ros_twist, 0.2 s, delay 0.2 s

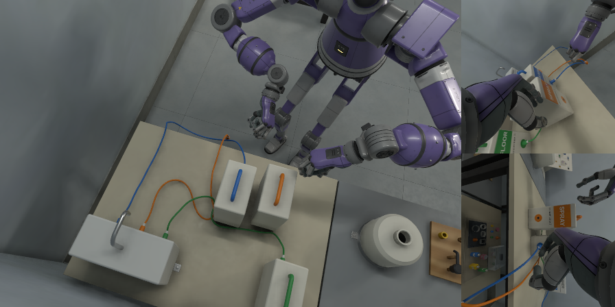R 467 -55 868, 67 -30 -68, 46 88 7, 12, tips 17 27 105, 18 65 106, 6 43 73, -10 40 65. L 506 210 999, 22 9 -97, -56 82 -5, 31, tips 15 -24 125, 24 -70 126, 6 -69 125, -10 -40 66. Base. Camera 942 205 1840, -34 -24 -91, -67 74 5

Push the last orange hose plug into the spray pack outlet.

right_twist: {linear: {x: -0.039, y: -0.092, z: -0.134}, angular: {x: -0.22, y: -0.05, z: 0.13}}
right_gripper: {position: 0.015}
right_thumb: {thumb_x: 0.000, thumb_y: 0.000, thumb_z: 0.000}
right_index: {index_x: 0.000, index_y: 0.000, index_z: 0.000}
right_middle: {middle_x: 0.000, middle_y: 0.000, middle_z: 0.000}
right_ring: {ring_x: 0.000, ring_y: 0.000, ring_z: 0.000}
left_twist: {linear: {x: 0.103, y: -0.093, z: 0.091}, angular: {x: 0.17, y: -0.48, z: -0.13}}
left_gripper: {position: 0.031}
left_thumb: {thumb_x: 0.000, thumb_y: 0.000, thumb_z: 0.000}
left_index: {index_x: 0.000, index_y: 0.000, index_z: 0.000}
left_middle: {middle_x: 0.000, middle_y: 0.000, middle_z: 0.000}
left_ring: {ring_x: 0.000, ring_y: 0.000, ring_z: 0.000}
cmd_vel: {linear: {x: 0.000, y: 0.000}, angular: {z: 0.00}}
